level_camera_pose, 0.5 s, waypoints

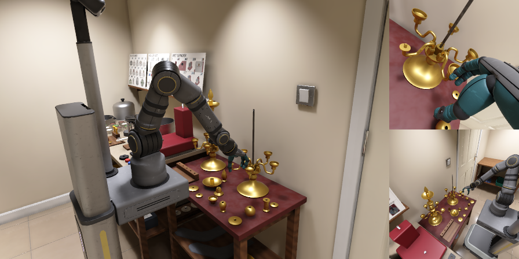R 153 511 1023, -6 99 16, 90 -1 44, 52, tips 12 7 105, 21 72 106, 5 71 105. Base. Camera 704, -2 31 95, 100 6 0
R538628506494599516590499544052t500500500i500500500m500500500 B500500500

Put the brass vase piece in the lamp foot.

R521659497482595527583500556052m500501500
